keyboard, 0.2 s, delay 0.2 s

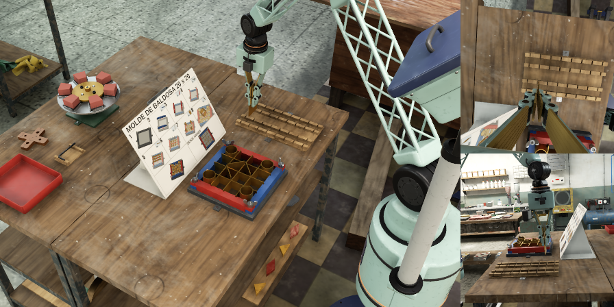R 86 1271 1679, -1 100 0, 84 1 -54, 2. Base. Camera 1403, 0 68 73, 100 0 0

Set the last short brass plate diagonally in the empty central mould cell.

> a6 r3 s46 k1 e5 x2
